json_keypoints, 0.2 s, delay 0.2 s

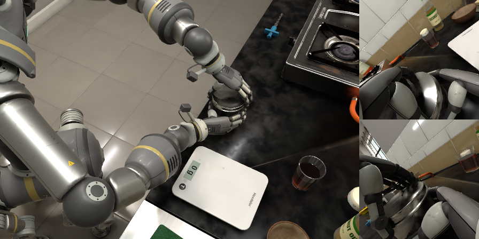R 711 -219 900, 58 78 -24, 81 -59 4, 81, tips 11 -9 103, 18 93 101, 4 92 104, -10 91 102, -23 85 87. L 707 -219 936, 1 -1 -100, -83 56 -1, 81, tips 14 12 102, 18 -98 98, 4 -99 101, -11 -96 99, -24 -89 85. Camera 421 -730 1623, 16 57 -81, 96 -28 -1
{"right": {"points": [641.1, -312.0, 928.7, 670.1, -189.0, 898.0, 751.3, -248.1, 902.4], "thumb": [10.8, -9.4, 103.0], "index": [18.4, 92.6, 100.8], "middle": [4.3, 92.0, 104.3], "ring": [-9.7, 91.1, 102.0], "little": [-23.0, 85.1, 87.3]}, "left": {"points": [706.5, -217.5, 1056.0, 665.9, -190.6, 935.3, 748.9, -247.4, 936.6], "thumb": [14.2, 11.6, 102.0], "index": [17.9, -97.7, 97.9], "middle": [3.7, -99.3, 100.5], "ring": [-10.9, -96.4, 98.6], "little": [-24.0, -89.4, 84.6]}}

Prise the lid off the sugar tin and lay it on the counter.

{"right": {"points": [641.4, -312.9, 927.0, 673.4, -192.0, 896.5, 748.7, -247.3, 899.7], "thumb": [12.4, 39.8, 99.1], "index": [18.4, 73.8, 105.0], "middle": [3.5, 72.9, 105.6], "ring": [-10.1, 78.9, 104.8], "little": [-23.8, 82.2, 89.2]}, "left": {"points": [695.7, -210.7, 1075.7, 666.3, -191.8, 950.4, 748.6, -248.2, 962.9], "thumb": [10.9, -33.3, 103.0], "index": [16.9, -76.7, 103.9], "middle": [3.8, -82.1, 103.5], "ring": [-9.2, -87.4, 101.4], "little": [-23.3, -88.3, 84.9]}}
